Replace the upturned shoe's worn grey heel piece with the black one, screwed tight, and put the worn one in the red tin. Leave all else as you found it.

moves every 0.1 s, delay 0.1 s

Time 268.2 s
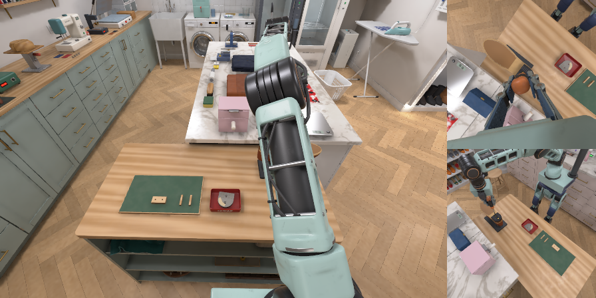C543 R553604412515598486433500426032e526541335

hold
hold
R500497500
R500491500500499499500
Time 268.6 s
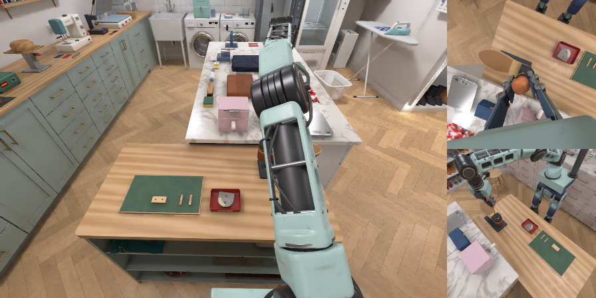C543 R553604412512598484420500440032e529544337

R500491499500492499500
R499495499500481499500
R498499500500467498500
R498500499499455498500
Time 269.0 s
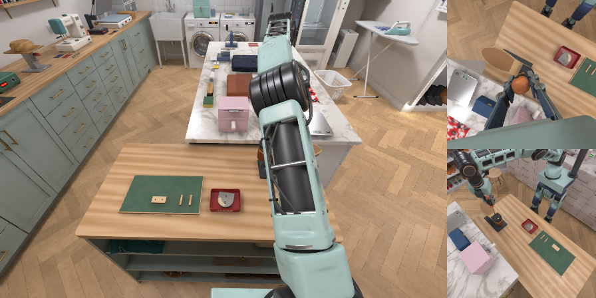C543 R553602412515598486429501430032e527541335

R498499497499447498500
R499499497500445497500
R499500497500446497500
R499500498499445498500
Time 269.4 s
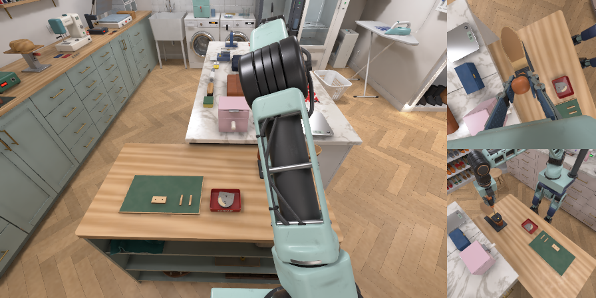C543 R552602411524597501495502400032e521527324

R501500498499446498500
R502500498499446498500
R501500498499446498500
R502500498500445497500
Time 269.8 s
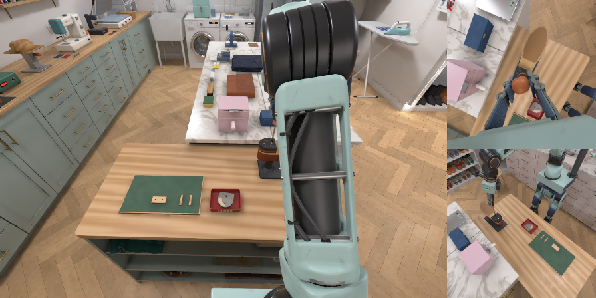C543 R552602410519596519570500429032e526515312

R503500498500447498500
R502499499499450498500
R502500500499449497500
R502501501499448497500
